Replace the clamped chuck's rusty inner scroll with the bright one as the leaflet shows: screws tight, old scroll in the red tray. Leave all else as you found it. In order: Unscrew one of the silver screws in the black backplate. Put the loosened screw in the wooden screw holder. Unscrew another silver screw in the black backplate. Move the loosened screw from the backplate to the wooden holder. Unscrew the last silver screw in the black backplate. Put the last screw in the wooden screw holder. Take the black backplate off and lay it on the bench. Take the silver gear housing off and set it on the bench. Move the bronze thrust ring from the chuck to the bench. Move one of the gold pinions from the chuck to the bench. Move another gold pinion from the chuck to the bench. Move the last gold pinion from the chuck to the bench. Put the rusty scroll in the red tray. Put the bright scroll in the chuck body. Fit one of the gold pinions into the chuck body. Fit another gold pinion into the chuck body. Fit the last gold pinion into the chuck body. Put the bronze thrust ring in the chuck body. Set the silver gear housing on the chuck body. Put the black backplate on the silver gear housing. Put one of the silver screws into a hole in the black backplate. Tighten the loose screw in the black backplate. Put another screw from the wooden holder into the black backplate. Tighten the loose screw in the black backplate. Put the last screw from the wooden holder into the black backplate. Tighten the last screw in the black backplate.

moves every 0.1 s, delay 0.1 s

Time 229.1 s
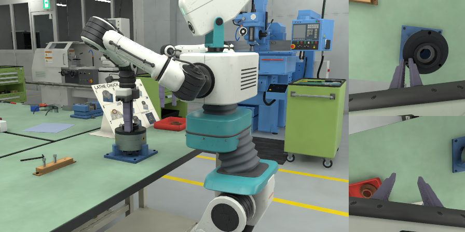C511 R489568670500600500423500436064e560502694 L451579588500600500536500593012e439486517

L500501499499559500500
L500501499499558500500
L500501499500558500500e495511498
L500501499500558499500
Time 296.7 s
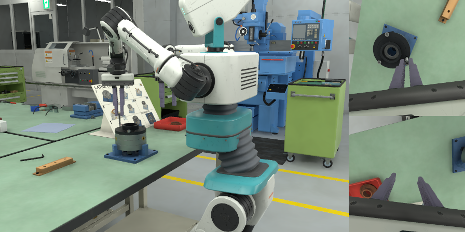C511 R489568670500600500424500436064e560502693 L438567609500600500400500501012e450477539

hold
L499504500
L499509500
L500510500
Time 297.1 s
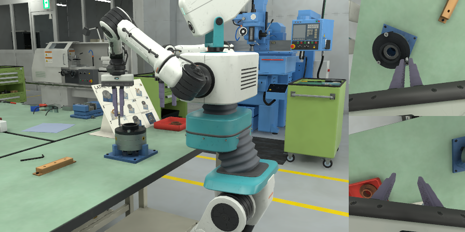C511 R489568669500600500423500436064e560502694 L438569609500600500400500501012e450477539

L500509500
L500512500
L500516500e501503505
L500518500e502502507
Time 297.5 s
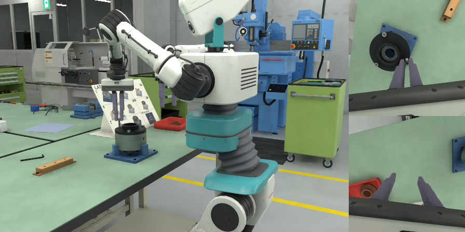C511 R489568669500600500423500436064e560502694 L438575609501600500400501501012e449479541

L500516501
L500510501
L500504500
L499501500
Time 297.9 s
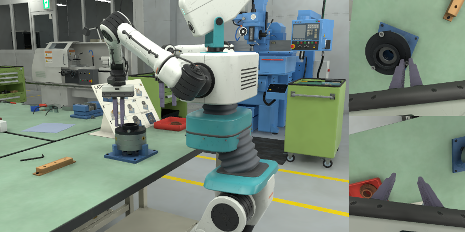C511 R489568669500600500423500436064e560502694 L438579609500600500400500501012e449480542

hold
L499501500500504501500
L499501500500524501500
L499501500500546500500
L499501500500557500500
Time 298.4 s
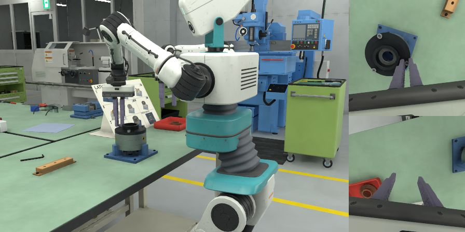C511 R489568669500600500424500436064e560502694 L438579609500600500401500516012e449481542

L499501500500559500500
L499501500500559500500
L499501500500558500500
L499501500500558499500
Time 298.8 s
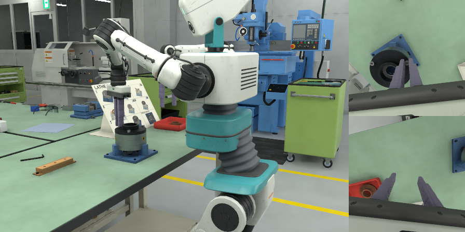C511 R489568669500600500424500436064e560502694 L438579609500600500448500586012e444487539

L499501500500559499500
L499501500500559500500e494511497
L499501500501559500500
L499501500500559500500
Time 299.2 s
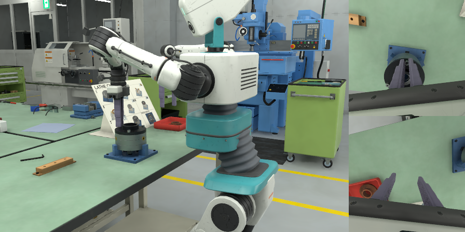C511 R489568669500600500424500436064e560502694 L438579609500600500533500594012e440492537

L499501500500559500500
L499501500500559500500e496508498
L499501500500559500500
L499501500500558500500
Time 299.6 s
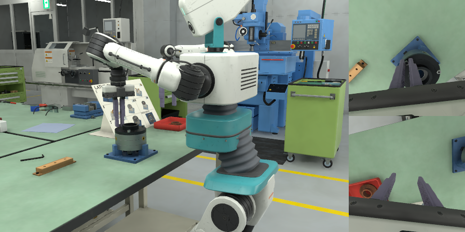C511 R489568669500600500423500436064e560502694 L438579609500600500597500523012e438497536

L499501500500558499500
L499501501500558500500
L499501500500558500500
L499501500500559500500e498506500
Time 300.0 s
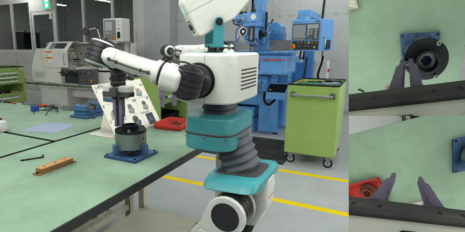C511 R489568669500600500424500436064e560502694 L438579609500600500586500449012e436501535

L499501500500559500500
L499501500500558500500
L499501500500558500500
L499501500500558500500
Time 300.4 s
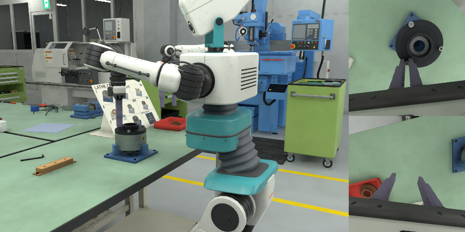C511 R489568669500600500424500436064e560502694 L438579609500600500504500400012e435505534

L499501500500558500500e499505501
L499501500500558500500
L499501500500558500500
L499501500500559501500
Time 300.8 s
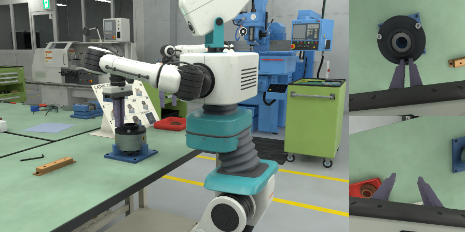C511 R489568669500600500423500436064e560502694 L438579609500600501434500425012e434507534

L499502500500555501510
L499502500500534500505
hold
hold
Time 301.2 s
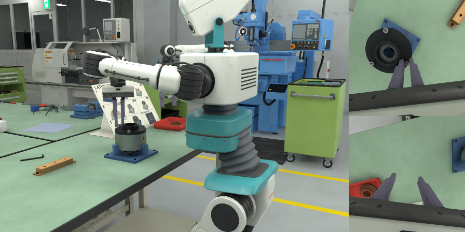C511 R489568670500600500423500436064e560502694 L438580609500600501400500490022e434510534

hold
hold
hold
hold
L500499500500475500500e501494501
